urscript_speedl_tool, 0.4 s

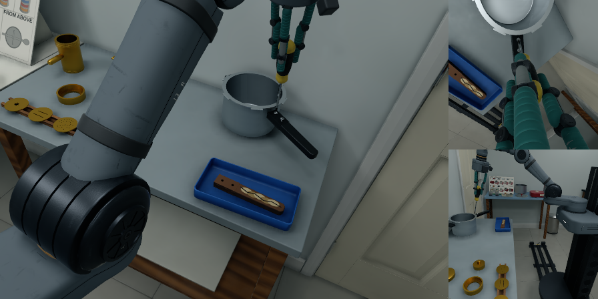R 157 328 625, 13 98 16, 30 -20 93, 32. Base. Camera 592, 7 69 72, 99 -10 0

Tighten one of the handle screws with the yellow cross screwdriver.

speedl(in_tool([0.001, -0.004, 0.016, -0.02, 0.00, -0.05]), a=5)
rq_move(255)
set_base([0.000, 0.000, 0.000])
